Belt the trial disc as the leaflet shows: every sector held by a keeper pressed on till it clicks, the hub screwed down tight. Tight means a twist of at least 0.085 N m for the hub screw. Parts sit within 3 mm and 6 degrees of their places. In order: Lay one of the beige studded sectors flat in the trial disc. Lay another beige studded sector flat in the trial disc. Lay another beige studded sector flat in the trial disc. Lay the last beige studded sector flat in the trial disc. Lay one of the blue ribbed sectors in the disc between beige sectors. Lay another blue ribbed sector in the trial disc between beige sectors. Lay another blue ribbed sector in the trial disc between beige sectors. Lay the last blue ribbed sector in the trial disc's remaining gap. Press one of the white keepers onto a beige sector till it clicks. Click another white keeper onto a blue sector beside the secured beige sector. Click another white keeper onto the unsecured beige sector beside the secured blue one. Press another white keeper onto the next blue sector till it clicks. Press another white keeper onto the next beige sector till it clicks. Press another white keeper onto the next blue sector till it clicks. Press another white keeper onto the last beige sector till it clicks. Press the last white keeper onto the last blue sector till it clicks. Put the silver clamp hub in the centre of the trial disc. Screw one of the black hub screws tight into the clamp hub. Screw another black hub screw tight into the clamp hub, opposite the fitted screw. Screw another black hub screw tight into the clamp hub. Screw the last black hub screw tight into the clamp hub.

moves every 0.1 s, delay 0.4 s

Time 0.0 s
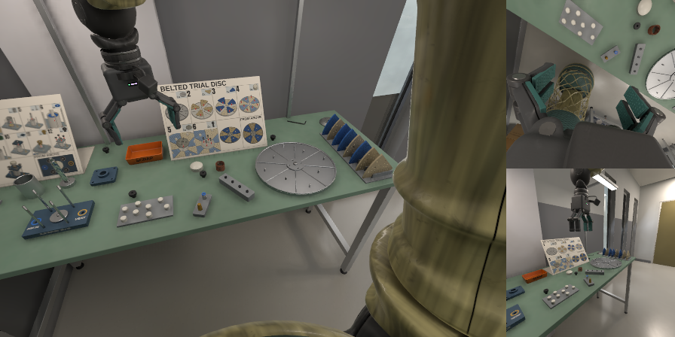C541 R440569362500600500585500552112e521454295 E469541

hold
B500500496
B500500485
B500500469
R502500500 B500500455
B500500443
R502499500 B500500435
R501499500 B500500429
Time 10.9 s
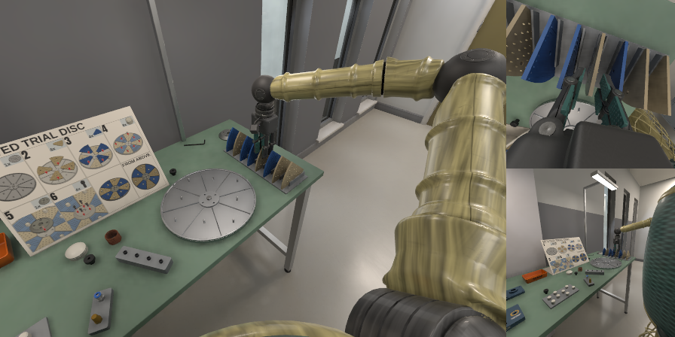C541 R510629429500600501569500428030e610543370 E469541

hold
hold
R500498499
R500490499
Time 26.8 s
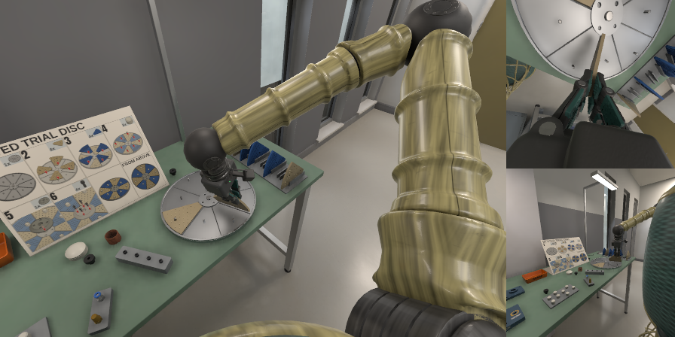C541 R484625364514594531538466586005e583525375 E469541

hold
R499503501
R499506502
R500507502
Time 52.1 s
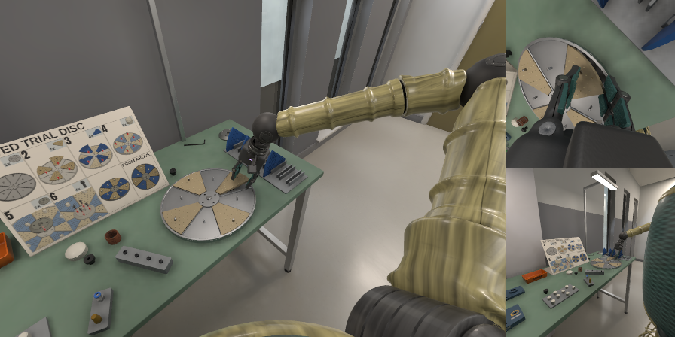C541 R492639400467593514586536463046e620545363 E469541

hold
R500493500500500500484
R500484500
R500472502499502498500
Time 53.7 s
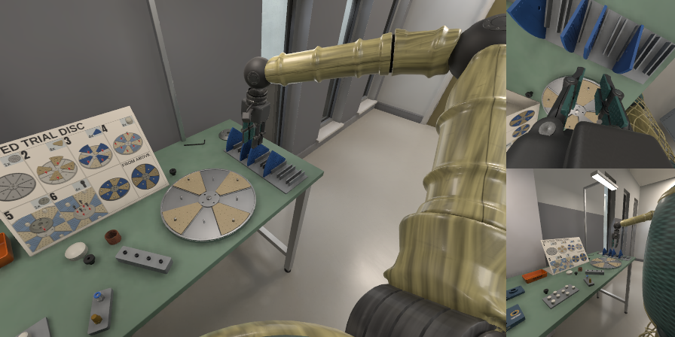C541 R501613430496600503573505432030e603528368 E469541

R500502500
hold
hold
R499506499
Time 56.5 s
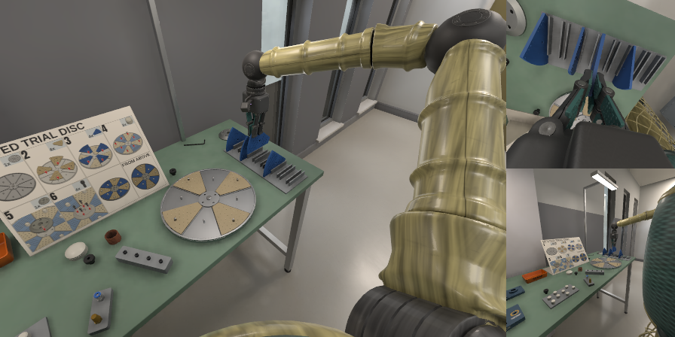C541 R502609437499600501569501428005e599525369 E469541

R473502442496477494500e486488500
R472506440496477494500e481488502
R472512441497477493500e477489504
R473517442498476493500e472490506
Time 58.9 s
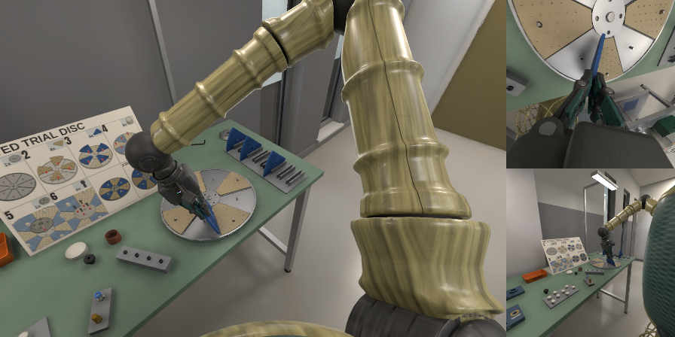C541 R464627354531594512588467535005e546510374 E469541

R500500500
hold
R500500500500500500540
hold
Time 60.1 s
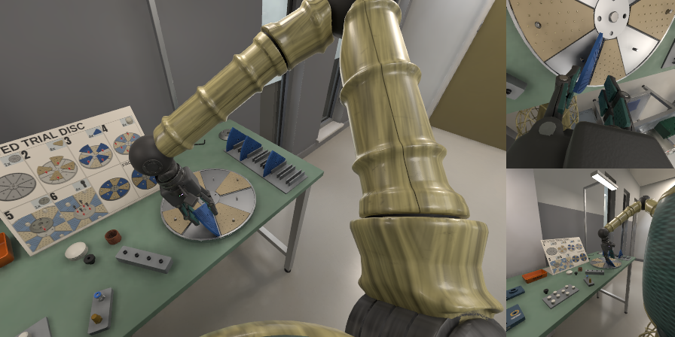C541 R463628354530594512588467535046e544511374 E469541

R493505497
R496506498
R499506499
R499507499
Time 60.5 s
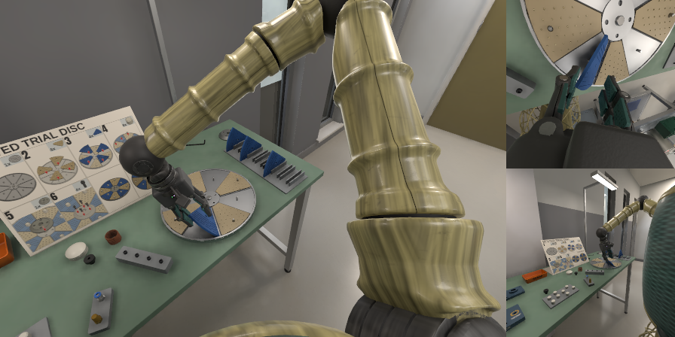C541 R459628352531594512588467535046e540511374 E469541

R498508498
R494509498
R492511497e489508503
R491513497e488510504
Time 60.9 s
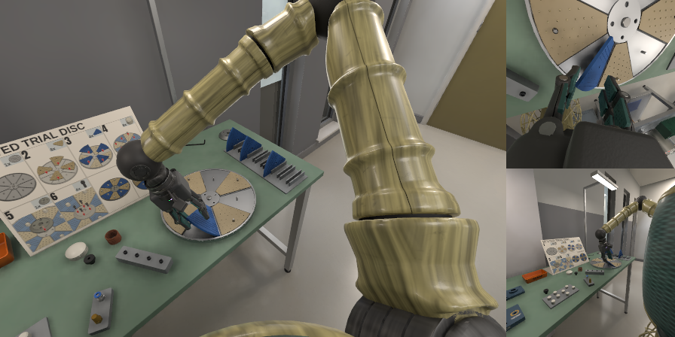C541 R458631352530594512588467535046e537512375 E469541

R492513497
R493511498
R494509497
R494505497
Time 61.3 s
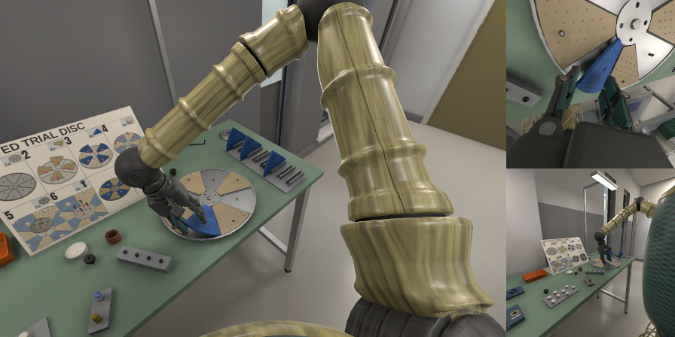C541 R455635351531594512588467535046e533515376 E469541

R493502497
R495500498
hold
hold
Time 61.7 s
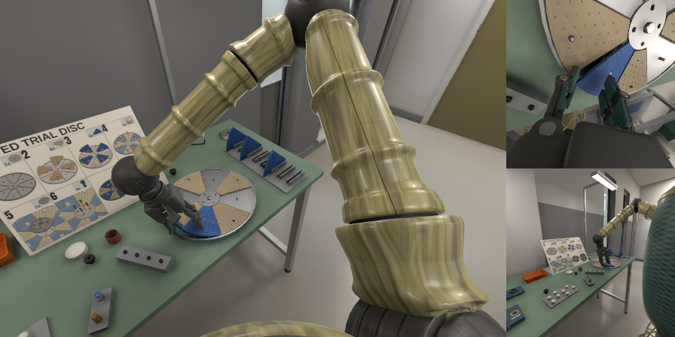C541 R452639350531594512588467535046e528517376 E469541

hold
hold
hold
hold
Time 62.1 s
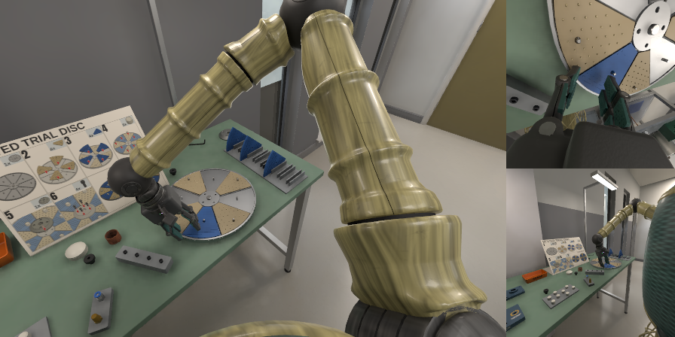C541 R451639349530594512588467535046e526517376 E469541

hold
R501492501500500500484e506498500
R503484503500498500500e513493499
R512483513498490501500e528495501
R522485523497481502500e546500504
R532485534495473503500e564502503
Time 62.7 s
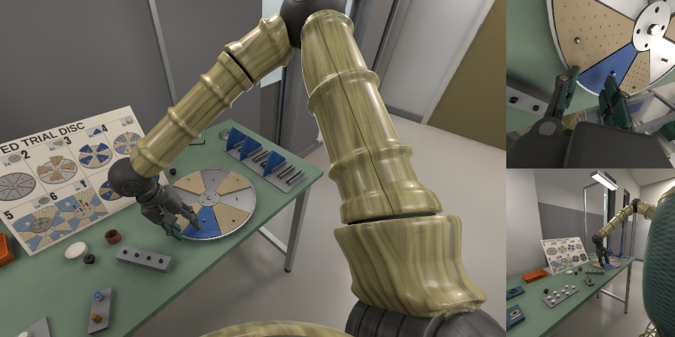C541 R451639349530594512588467535046e528516376 E469541

R538484541494468503500e575507501
R541483543494466503500e583513498
R541482544495465503500e584518494
R540483543495465502500e579521490
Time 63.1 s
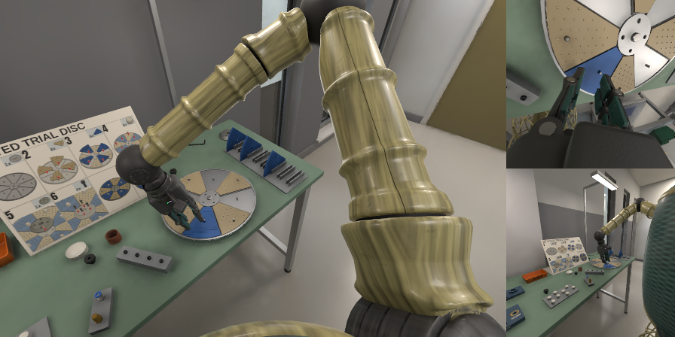C541 R460631359524596515577472558030e546515377 E469541

R539483542495466502500e574523486
R538484541495467502500e568526484
R537483541495467503500e561527482
R538485541495467502500e552526482
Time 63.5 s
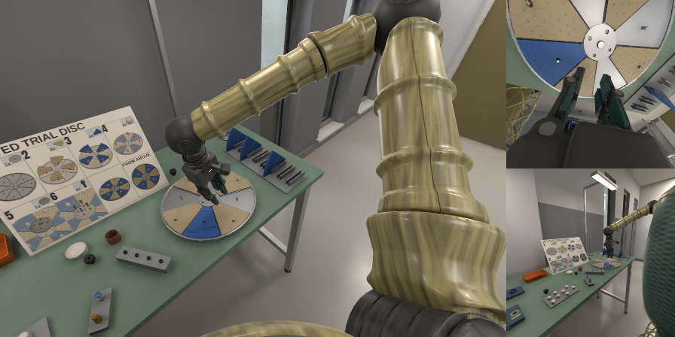C541 R475625375513598516545480587030e582523374 E469541

R538487541495467501500e543525484
R538489541495467500500e533523487
R539492543496466498500e525519490
R537495540496468497500e516514494
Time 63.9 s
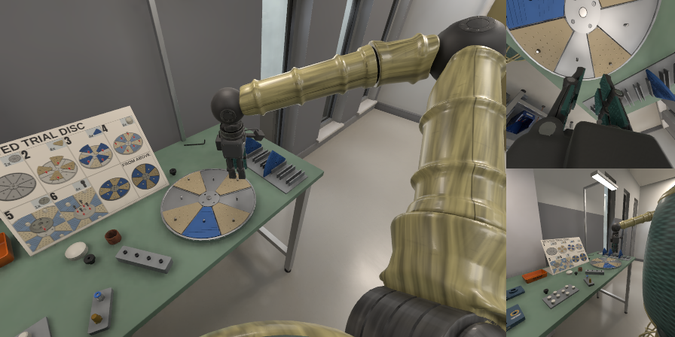C541 R494617396500599511492489599030e609534367 E469541

R532497534496473497500
R523501525498481498500
R512508513499489498500
R504511505500495499500
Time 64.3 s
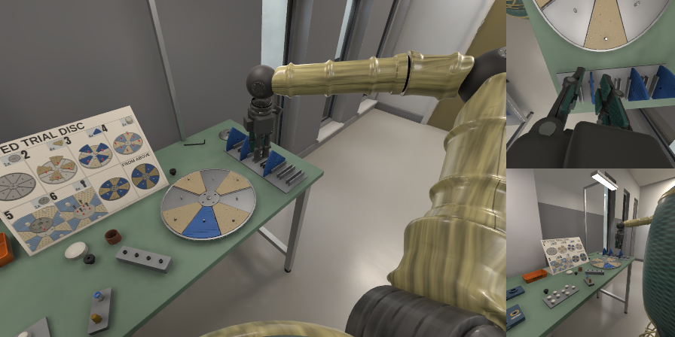C541 R511614414498600503446496584030e621543362 E469541

hold
hold
hold
hold
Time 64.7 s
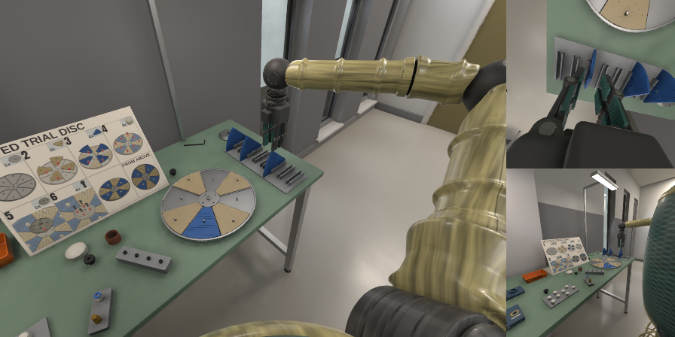C541 R518616421499600500431500572030e622546362 E469541

hold
R499499499
hold
hold
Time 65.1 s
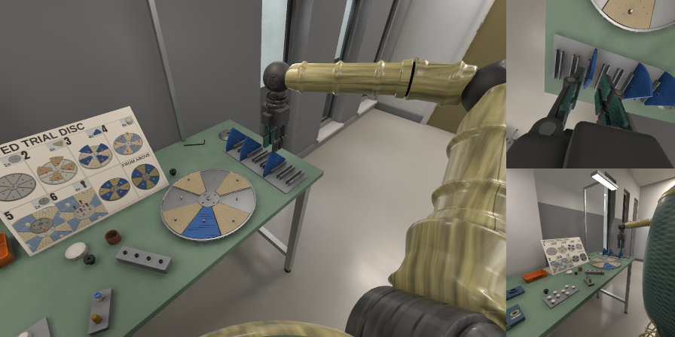C541 R518617421499600500431499572030e622546362 E469541

R499500499
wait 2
R499505499
R499512499
R500520500
R500524500
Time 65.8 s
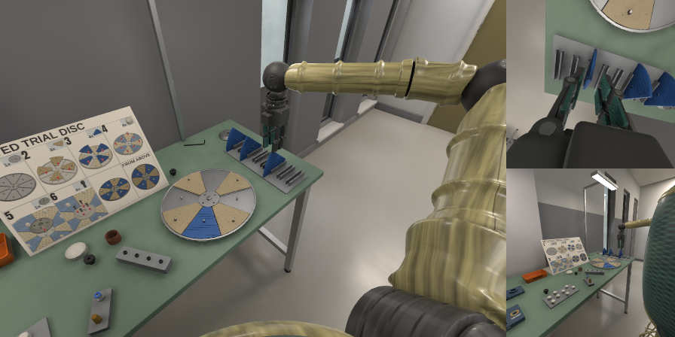C541 R517617421500600500431499572030e622545362 E469541

R500522499e499508503
R500516499e500508502
R500508499
R500503499
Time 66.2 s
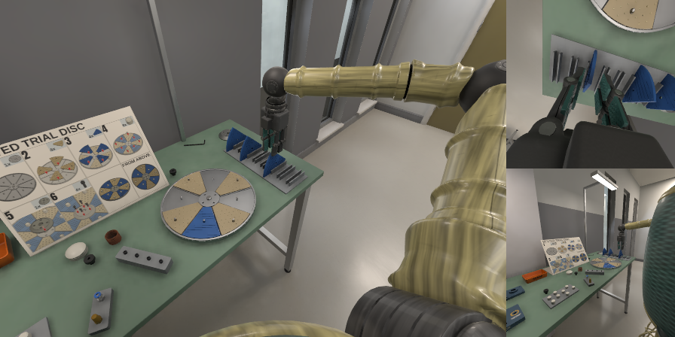C541 R517624421500600500431500572030e621547363 E469541

hold
hold
R499499500500500500470
hold
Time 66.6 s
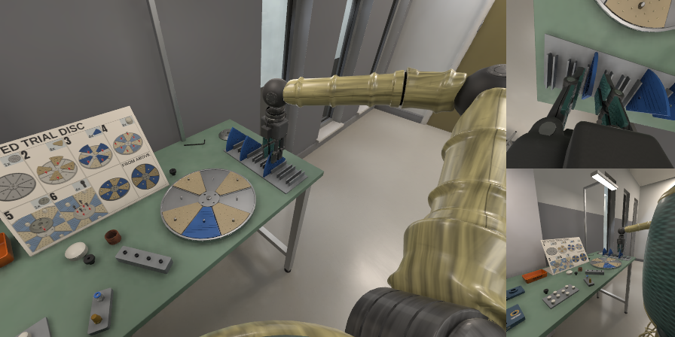C541 R517629421500600500431500572030e621549364 E469541

hold
hold
hold
hold
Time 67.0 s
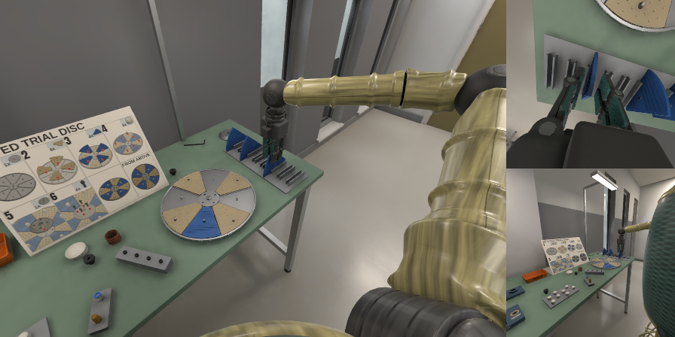C541 R517629421499600500431500572014e621549364 E469541

R500499499
R500492499
R499482499
R495470498500501499500
R489464495499501499500
R473472488497503498500e479482509
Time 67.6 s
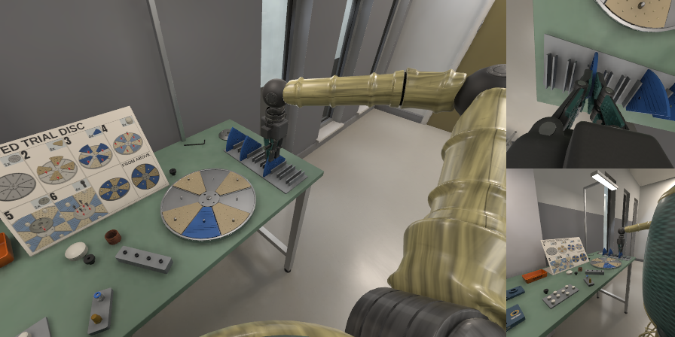C541 R517628421499600500431499572005e621549363 E469541

R455488479496506497500e463479518
R444498475495507496500e450476523
R441501473494508496500e447477522
R441501472493508497500e444481521
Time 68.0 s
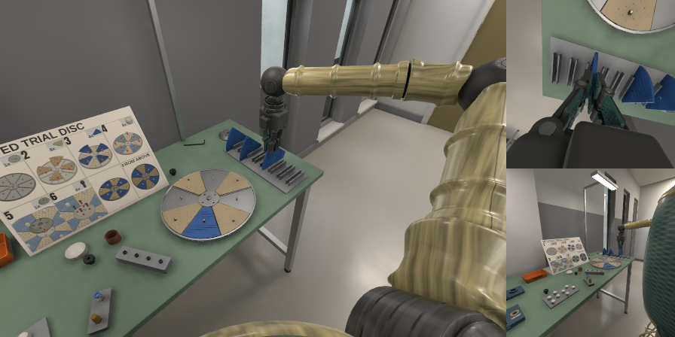C541 R514616419500600499432500573005e617543365 E469541

R440502472494508497500e442484519
R440502473494508497500e441487517
R440502473494508497500e441490514
R440501472494508497500e440492512
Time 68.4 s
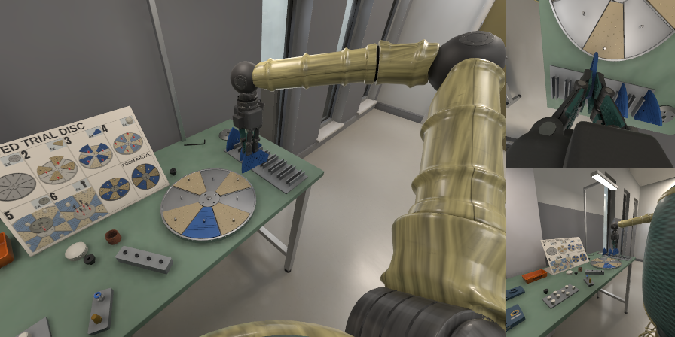C541 R491615408506599491441511580005e595533374 E469541

R440502472494508497500e440495510
R440502473494508497500e440498508
R442503474494508497500e442500505
R451508478495507498500e450505504
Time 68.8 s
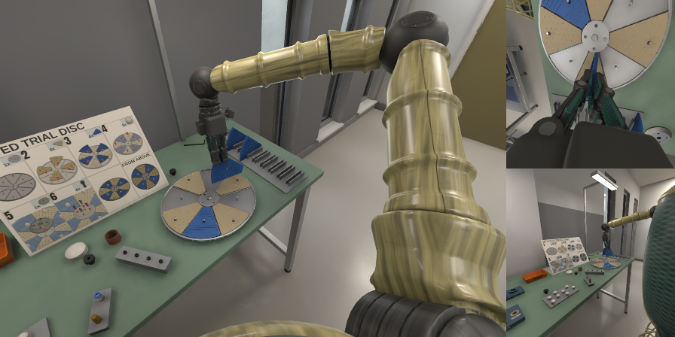C541 R466616397510598481451521585005e569528380 E469541

R462515483496505498500e461509504
R479519490e477511504
R491518496499502500500
R498511500
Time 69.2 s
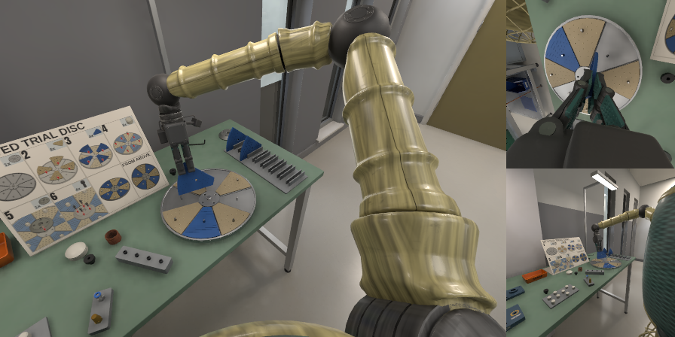C541 R441617385512595471462531587005e545528382 E469541

R500503501500500501500
hold
hold
hold
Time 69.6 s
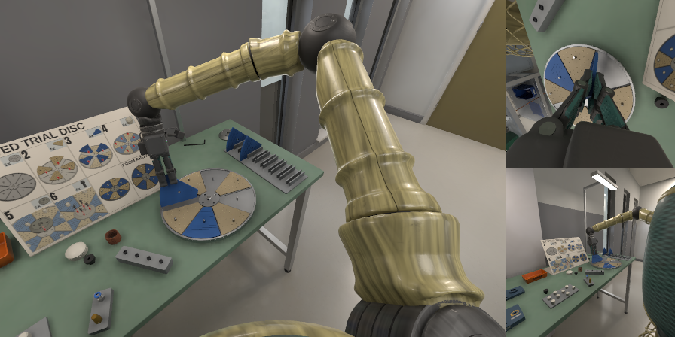C541 R433625381513594468466535588005e538531384 E469541

hold
R501500500
hold
R501500500
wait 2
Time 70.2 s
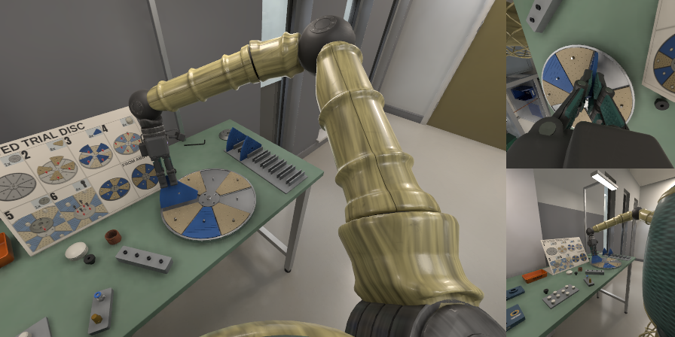C541 R433625382512594468466534587005e538531384 E469541

hold
R500503498
R500506496
R500507497
R500506498
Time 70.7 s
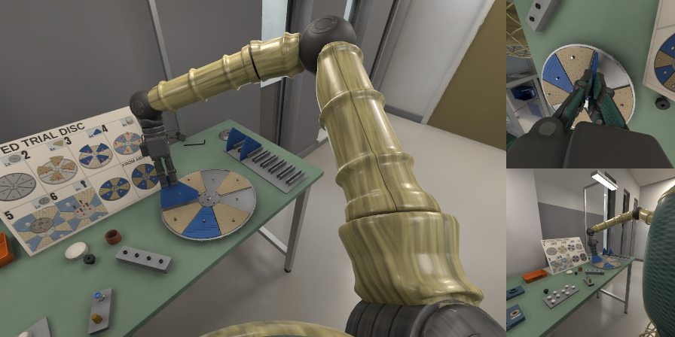C541 R433625382512594468466534587005e538531384 E469541

R500504499
hold
hold
R500500499500500499540
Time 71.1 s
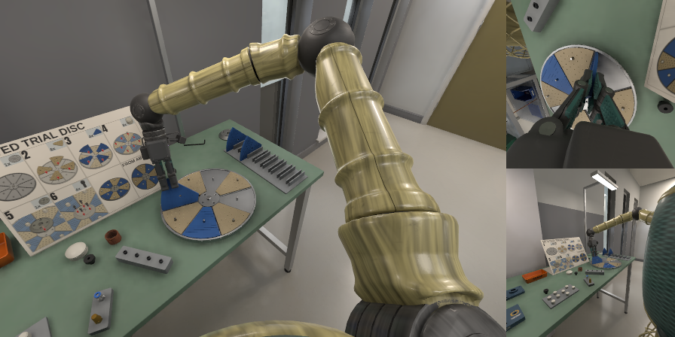C541 R433628381512594468466534587005e538532384 E469541

hold
R500500500500500500500
hold
hold
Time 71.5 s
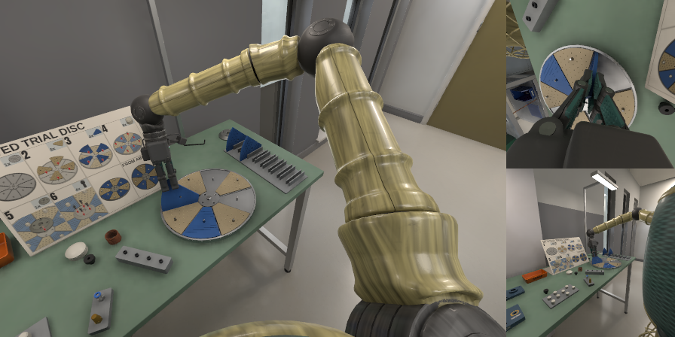C541 R433628381513594468466535587010e538532384 E469541

hold
R498499502
R497497506
R497497509
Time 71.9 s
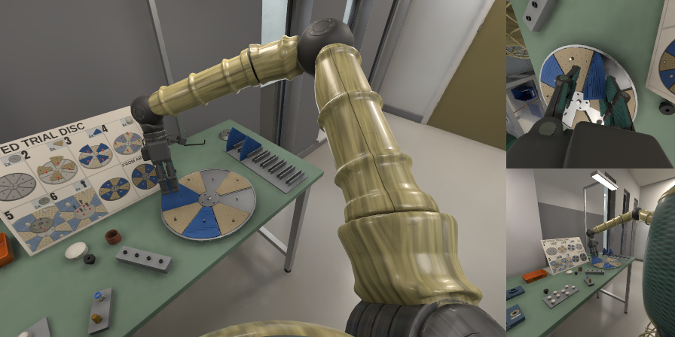C541 R434629381513594468466535587046e538533384 E469541

R496497510
R496500509
R496504507
R498506505
R499506502e499507502
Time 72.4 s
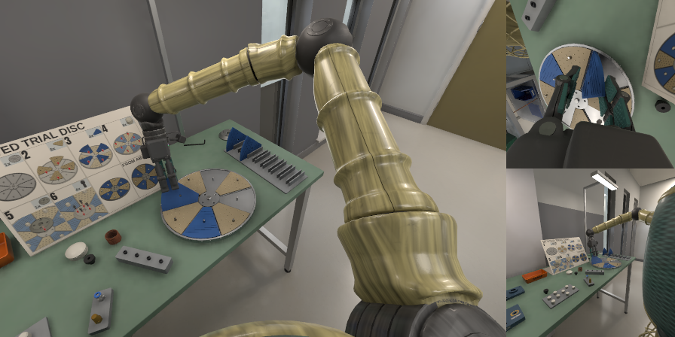C541 R433628384513594468466535587046e536533384 E469541

R499506501
R499507502
R499508504
R498511506
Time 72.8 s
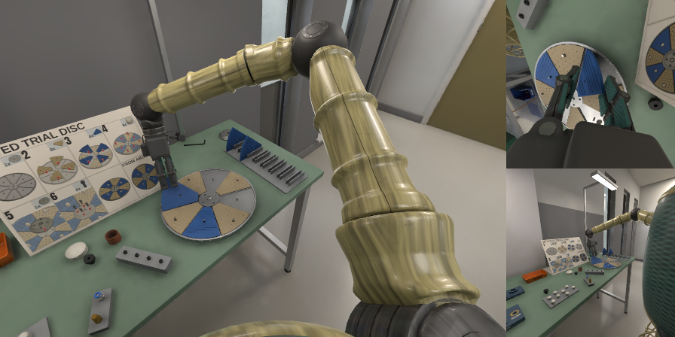C541 R431629387513594468466535587046e535535385 E469541

R497512508
R496513508
R497513507
R498511505
